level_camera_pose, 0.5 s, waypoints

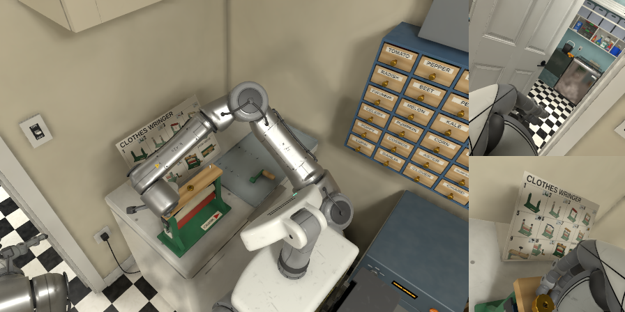R -206 878 584, 0 100 -1, -11 1 99, 18, tips 16 35 133, 26 69 135, 6 69 134, -11 44 69. L -546 748 413, 1 44 90, 100 -7 3, 104, tips 9 10 133, 25 -112 135, 6 -113 135, -11 -113 131. Base. Camera 1124, 1 73 68, 100 -1 0
R449719396500600499489501599018t500500500i500500500m500500500r500500500 L363687353501544590600493503104t500500500i500500500m500500500r500500500 B500500500

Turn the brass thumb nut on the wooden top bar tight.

R448719396501600499582500557002t502525491i498486496m500487496r500501494
